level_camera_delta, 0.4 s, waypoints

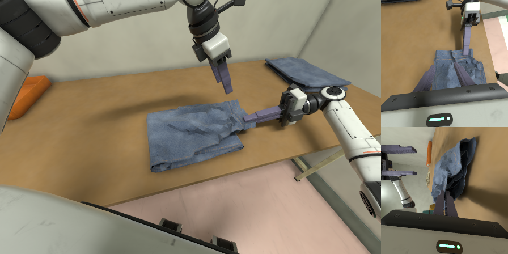R 206 327 329, -95 31 -7, 31 95 2, 5. L 115 225 404, 44 88 16, 27 4 -96, 62. Base. Head 15 48. Camera 1184, 0 74 67, 100 0 0

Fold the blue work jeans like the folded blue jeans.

R500500500500500500495 L539543548500500499501 B500500500 E499500
